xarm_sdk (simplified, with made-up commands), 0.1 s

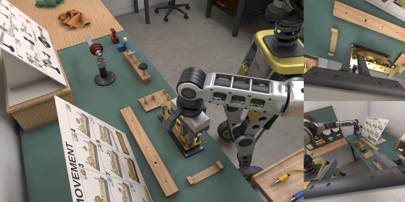R 411 -125 1196, -6 93 -35, 100 7 1, 110. L 421 414 944, 0 0 -100, 49 -87 0, 21. Base. Camera 505 816 1536, 2 -68 -73, -100 4 -6
right.set_servo_cartesian([410.9, -124.8, 1195.6, 178.2, -69.5, 95.7])
right.set_gripper_position(850)
left.set_servo_cartesian([420.5, 413.6, 944.2, -179.7, 0.2, 29.1])
left.set_gripper_position(160)
base.move(0.0, 0.0, 0.0)

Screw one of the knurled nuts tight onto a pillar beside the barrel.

right.set_servo_cartesian([411.1, -124.8, 1195.5, 178.2, -69.5, 95.6])
left.set_servo_cartesian([420.8, 413.1, 944.1, -179.7, 0.1, 48.6])
base.move(-0.2, 0.0, 0.0)
